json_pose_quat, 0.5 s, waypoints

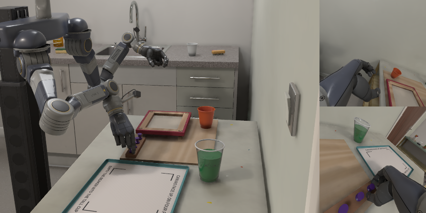R 432 -201 38, 15 9 -99, 53 -85 0, 16, tips 15 25 124, 15 68 125, 6 43 75, -10 40 66, -22 39 60. L 422 390 228, 35 -75 -56, -91 -42 -1, 42, tips 15 -18 124, 24 -75 126, 6 -75 125, -10 -40 66, -21 -39 59. Base. Camera 806 -1499 646, -19 93 -31, 98 19 -2
{"right": {"position": [0.432, -0.201, 0.038], "rotation": [0.022, -0.958, -0.272, -0.084], "gripper": 0.016, "thumb": [0.015, 0.025, 0.124], "index": [0.015, 0.068, 0.125], "middle": [0.006, 0.043, 0.075], "ring": [-0.010, 0.040, 0.066], "little": [-0.022, 0.039, 0.060]}, "left": {"position": [0.422, 0.390, 0.228], "rotation": [0.250, 0.743, -0.476, 0.399], "gripper": 0.042, "thumb": [0.015, -0.018, 0.124], "index": [0.024, -0.075, 0.126], "middle": [0.006, -0.075, 0.125], "ring": [-0.010, -0.040, 0.066], "little": [-0.021, -0.039, 0.059]}, "base": [0.000, 0.000, 0.000]}

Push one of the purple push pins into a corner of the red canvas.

{"right": {"position": [0.433, -0.201, 0.038], "gripper": 0.003, "thumb": [0.015, 0.033, 0.124], "index": [0.016, 0.057, 0.126], "ring": [-0.010, 0.041, 0.066], "little": [-0.021, 0.039, 0.060]}, "left": {"middle": [0.006, -0.076, 0.125]}}
